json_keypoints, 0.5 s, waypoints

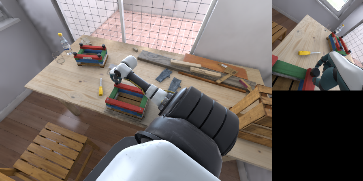R 484 -393 159, 0 1 -100, 99 13 0, 12, tips 12 29 123, 19 67 125, 6 44 67, -10 40 60, -21 41 54. Base. Head -51 54. Camera 38 -63 793, 37 -45 -81, -77 -64 0
{"arm": {"points": [484.5, -393.5, 279.4, 468.4, -394.6, 159.5, 499.8, -390.5, 159.4], "thumb": [11.9, 28.6, 123.3], "index": [19.4, 66.9, 125.2], "middle": [6.3, 43.6, 67.0], "ring": [-9.9, 39.9, 59.7], "little": [-21.2, 40.6, 53.9]}, "base": [0.0, 0.0, 0.000], "head": [-0.882, 0.939]}

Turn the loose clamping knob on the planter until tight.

{"arm": {"points": [482.4, -391.5, 280.5, 476.9, -382.7, 160.5, 488.0, -399.3, 160.4], "thumb": [18.7, 41.1, 119.8], "index": [16.9, 52.4, 121.1], "middle": [6.3, 44.6, 63.1], "ring": [-9.9, 41.0, 56.9], "little": [-21.2, 41.1, 51.9]}, "base": [-0.4, -0.2, 0.000]}
